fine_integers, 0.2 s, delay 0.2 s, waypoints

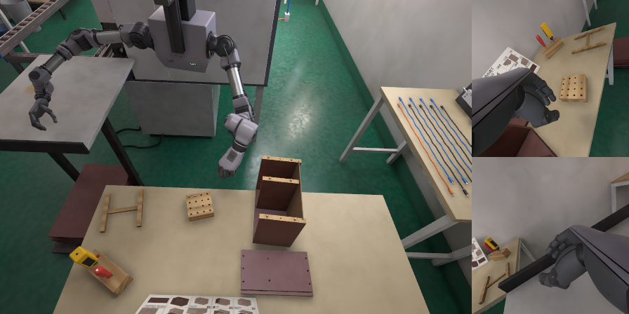R 501 -577 987, 41 76 -50, 88 -47 0, 42, tips 15 18 125, 23 76 126, 5 76 125, -13 76 122, -34 76 109. L 586 353 985, 0 0 -100, -86 50 0, 18, tips 15 -30 124, 22 -64 126, 5 -63 125, -11 -40 66, -27 -38 59. Base. Camera 1157 483 1855, -60 -10 -79, -20 98 3
50127,-57750,98654,-20113,-12106,-11683,4227,1482,1837,12463,2307,7576,12588,500,7551,12540,-1333,7566,12200,-3421,7636,10940,58595,35275,98506,15651,-27211,8,1830,1526,-3022,12424,2193,-6360,12553,500,-6344,12547,-1132,-4018,6586,-2707,-3771,5915,0,0,0

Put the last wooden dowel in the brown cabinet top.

50114,-57711,98605,-20109,-12108,-11682,4240,1494,1827,12422,2309,7488,12585,500,7636,12538,-1350,7551,12199,-3464,7639,10948,61794,27589,93054,16262,-26859,4,1846,1516,-2974,12470,2165,-6337,12545,500,-6351,12545,-1138,-4017,6596,-2720,-3798,5868,-2,5,2
